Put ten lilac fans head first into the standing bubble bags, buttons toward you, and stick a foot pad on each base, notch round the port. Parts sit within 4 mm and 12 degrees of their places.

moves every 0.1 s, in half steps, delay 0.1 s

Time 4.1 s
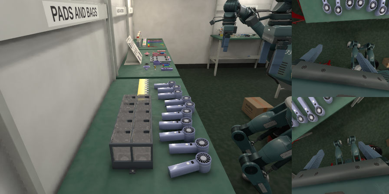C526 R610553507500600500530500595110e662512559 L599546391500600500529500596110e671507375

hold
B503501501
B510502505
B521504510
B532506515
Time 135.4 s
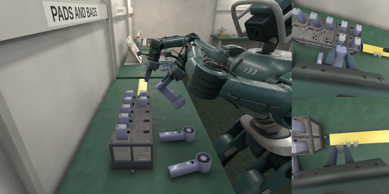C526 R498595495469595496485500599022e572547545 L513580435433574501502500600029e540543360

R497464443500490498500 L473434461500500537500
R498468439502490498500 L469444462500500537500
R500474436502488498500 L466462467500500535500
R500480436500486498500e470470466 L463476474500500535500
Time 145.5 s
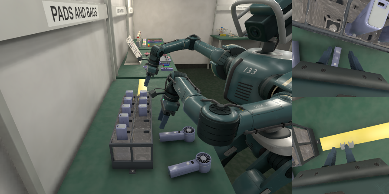C526 R497607506467594500501500600028e576550547 L514616412474596499497500600052e541562337

R503542549 L511510495502500471500
R501528533 L510506498501500479500
R502514516
L502500500499500496500
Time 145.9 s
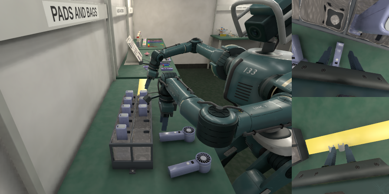C526 R497616515466594500501500600028e581556550 L517618411492600500497500600052e541564338

R500500500
L500500500500500500500
L500504500
R502512500500502500500 L500524498
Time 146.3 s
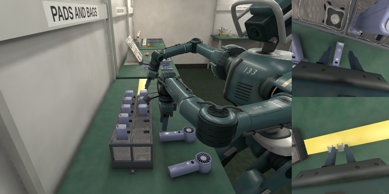C526 R497616515466594500501500600028e582556550 L517618411493600499497500600052e541564338

R502522500 L500548498
R502524500 L500564500
R502520500 L498566500
R502518500 L500556500
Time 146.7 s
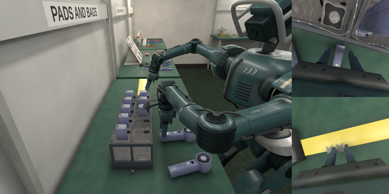C526 R498620515466594501502500600028e581557550 L517628410493600499497500600052e541569338

R500514500 L500540500
R500508500 L500520500
L500506500
R500500500
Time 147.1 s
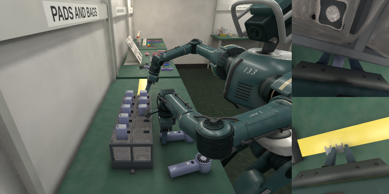C526 R498622515466594501502500600028e581557550 L517635411493600499497500600052e542574339

R500500500500500502488 L500500500500500500468
hold
hold
hold
hold
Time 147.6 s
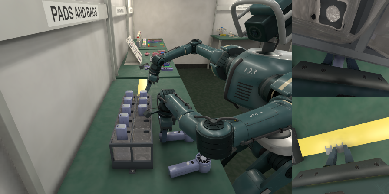C526 R498622515465594501502500600022e581557550 L517635410493600500497500600030e542574339

hold
hold
hold
R500488502 L500480500500500508500
R502476502 L500460500500500518500e500466490
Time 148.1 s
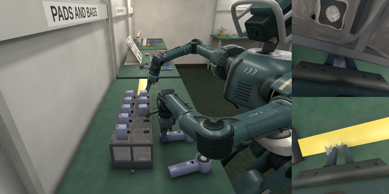C526 R498622515465594501502500600022e581557550 L517635410492600499497500600029e542574339

R502466491502498500500 L502436500500500527500e500454490
R501462479502496498500 L502420500499500531500
R500454465500492498500 L502414498499500533500
R499450453500490498500 L497414497500500535500
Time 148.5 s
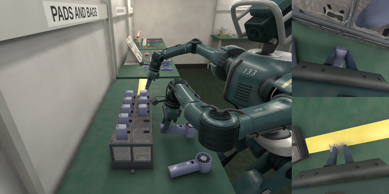C526 R498615512466594501500499600022e581557550 L517621410472596500497500600029e542566336

R500448447500488498500 L492418492498500535500
R497446443500488498500 L487420489498502535500
R498446445500488498500 L487422487500502535500
R500446445502488498500 L485422487500500537500e511454487
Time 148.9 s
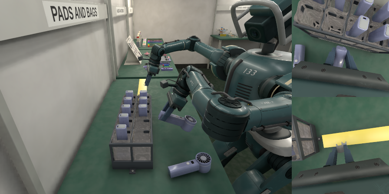C526 R498602499467594497490500600022e575550547 L515601408444583500499499600029e544554333

R500448445502488498500 L485422487498500537500
R497448443500488498500 L484422485498500535500
R499454443500490498500 L484424485500502535500
R498456437500490498500 L484420485500502537500
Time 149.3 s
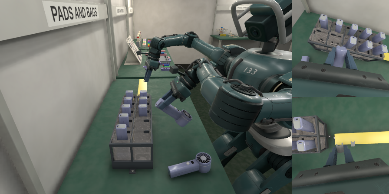C526 R497592489469595495483499599022e570545543 L512586406426568500499499600029e546547331

R499464433500488498500e467462464 L484420485498500537500e518466488
R498472429500488498500 L485426487498500535500e516466490
R499482426500490498500 L481434488498500535500e514476489
R499490424500490498500 L476446487500500537500e511488487
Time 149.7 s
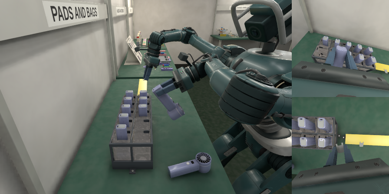C526 R497585474471595493475500597022e563537535 L508570403411545500500500600029e549541328

R499498424500490498500 L471462488500500537500
R499500424500490500500 L467476491498502535500
R500502422500490500500 L464486494498502535500
R500502422500490498500 L462494494500502537500
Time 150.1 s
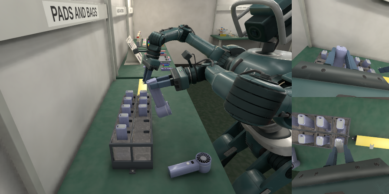C526 R496584457472596491468500595022e554533526 L502562401402519501501501600029e551540326

R498502429500492498500 L462498494500502537500e492520502
R498502437500492500500 L464498494500500535500e492516502
R499502453500494500500 L472498496498500527500
R501500469 L481498498498500519500
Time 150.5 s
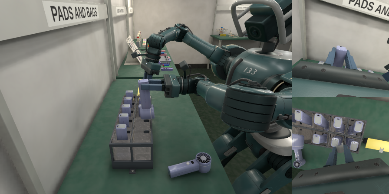C526 R496584443474596490462500592022e547531515 L494562400400493502502501600029e549544326

R501500485500498500500
R501500496
hold
L500498500500500502500
hold
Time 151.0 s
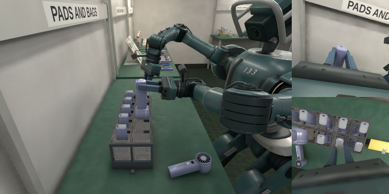C526 R496584440474596489461500592022e545530512 L492562400401488502502501600029e549546327

hold
L498518500
L498540500498502500500
L498560500e490528509
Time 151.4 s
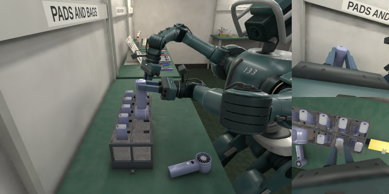C526 R496584440474596489461500592022e545530512 L492563400401487502502501600029e548547327

L500574500500500500500e486536511
L500580500e485548516
R499500496500502500500 L500584500e486548518
R497500480500506500500 L500582500e488548519
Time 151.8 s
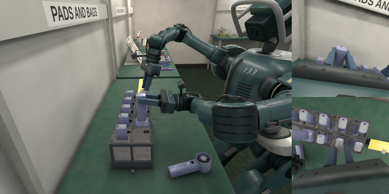C526 R496584440474596489461500592022e545530512 L492578400401487503502502600029e546555329

R496502458500512500500e486486456 L502578500e491546514
R493502432500520498500e478482429 L500562498
R490500414500526500500e475484409 L500542498e500538502
R490502404500528500500e476490397 L500530500e503538495
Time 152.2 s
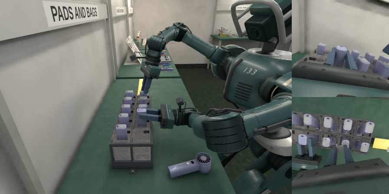C526 R495585431474596492469500595022e542528503 L492594400401487503502502600029e543565332

R490504402500530500500e482494393 L500524500e503532495
R490502404498530500500e487500392 L500512500e503516497
R492502410498528500500e495506399
R494502430500520500500
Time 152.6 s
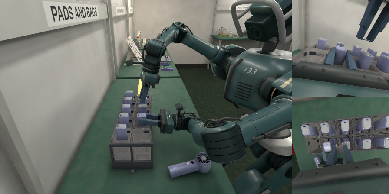C526 R493585410473596498491500600022e538527480 L492599400401487503502501600029e544571332

R495502452500514500500
R497500476
hold
hold
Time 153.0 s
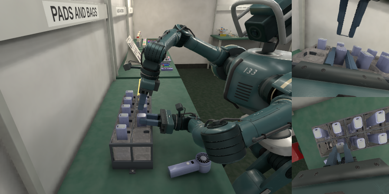C526 R492585399473596501503500600022e538528466 L492599400401486503502501600029e544571332

hold
R504516501500500502500
R508530500
R508534500
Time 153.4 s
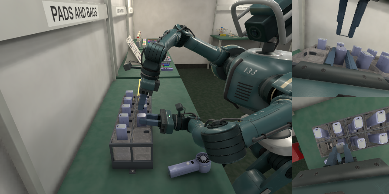C526 R492586399473596501502500600022e538529467 L492599400401486503502502600029e544571332

R504528501
R502522502
R502518502500500500510
R500508500500500500505
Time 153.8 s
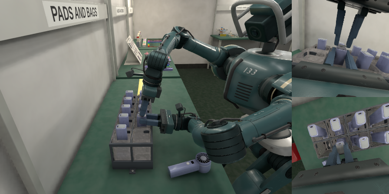C526 R493593399472596501502500600022e537531468 L492599400401486503502502600029e544571332

R498502500
hold
hold
R500496500
R500492500
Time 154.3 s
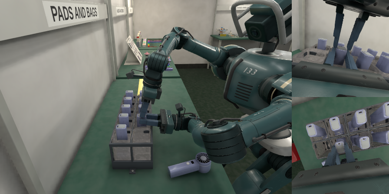C526 R493593399472596501502500600027e537531468 L492599400401486503502501600029e544571331

hold
hold
hold
R492500500500500500486
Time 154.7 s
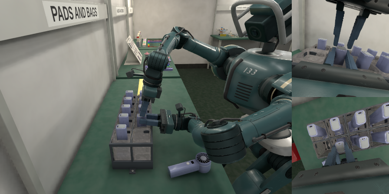C526 R493593399472596501502500600027e537531468 L492599400401486503502501600029e544571332

R487500499
R489506498
R494512499e501500496
R498514500
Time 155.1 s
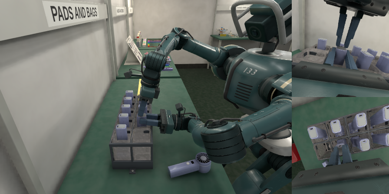C526 R491593399472596501502500600013e536532467 L492599400401486503502501600029e544571332

R500516500
hold
hold
R500496500
R500474500
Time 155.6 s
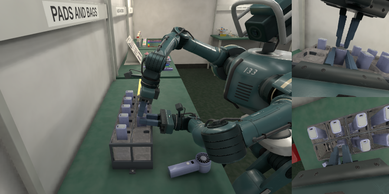C526 R491593399472596500502500600013e537531467 L492599400401486503502501600029e544571332

R498458500
R500456500 L502502500500500498510
R500474500
L500502500500500500500
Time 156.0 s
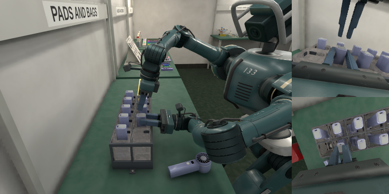C526 R491586399472596501503500600013e538529467 L492599400401487503503502600038e544571331

hold
L500500500
L500500500500500500492
hold
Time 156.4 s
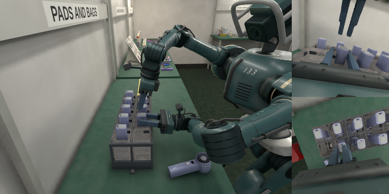C526 R491585399472596501502500600013e538529467 L492599400401487503503502600039e544571332

hold
hold
hold
L500500500500500500511
hold
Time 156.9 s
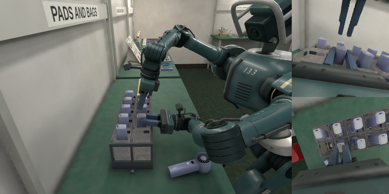C526 R491585399472596501502500600013e538529467 L492599400401487503502502600031e544571332

hold
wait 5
L500500498
hold
hold
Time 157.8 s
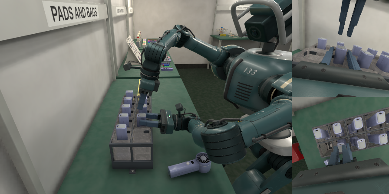C526 R491585399472596501502500600013e538529467 L492599399401487503502502600042e544571331

hold
R499500515500500500515 L522498499e506514490
R501500533 L545496498500500498510e511526485
R502498553 L552500494500498492500
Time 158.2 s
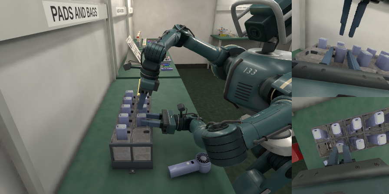C526 R491585403472596501502500600025e538528470 L497599399401488503503502600046e545574330

R503500567500500502500e505484565 L545504490503498485500
R503500575e508484572 L528510481504498474500
R504500579500500502500e511490575 L517516476505496466500
R504500581e514496577 L510518473504496462500
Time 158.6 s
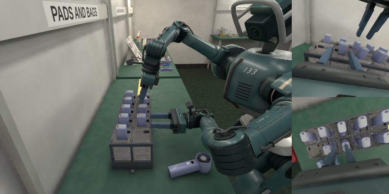C526 R492585416471596501502500600028e539526481 L503600396400502501501499600052e547574326

R503500583e516498576 L508518473504496462500
R502500582500500502500e519498574 L510516473504496462500
R504500581 L512518473506496462500
R504500581 L512518473506496462500
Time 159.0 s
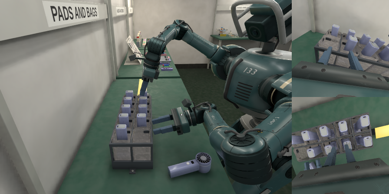C526 R493586433470595500502500600028e542525498 L505604390405530498497497600052e551571319

R502500582 L512516473506496462500
R502500582500500502500 L513516475506496462500e521476475
R504500581 L515516474506496462500
R504500581e537510561 L515516474504496462500
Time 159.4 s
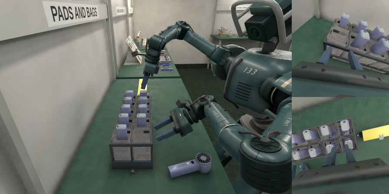C526 R494585453468595500502501600028e550528517 L508608384419558497493494600052e557566311

R504500581e540512558 L515518474504496462500
R504502579500500502500e540518557 L515516474504496462500
R502504580 L517514474506496462500
R504514579 L517514474506496462500
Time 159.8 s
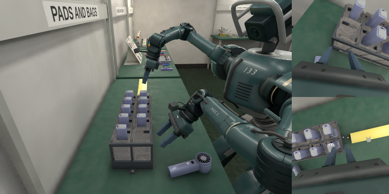C526 R495586468468595500502501600028e557530527 L511611379435576497489495599052e561564307

R503524575502500502500 L517514474506496462500
R504536571 L517514476503496460500
R503544567500500502500 L519512475504496462500
R502552561e532534534 L519512475506496462500
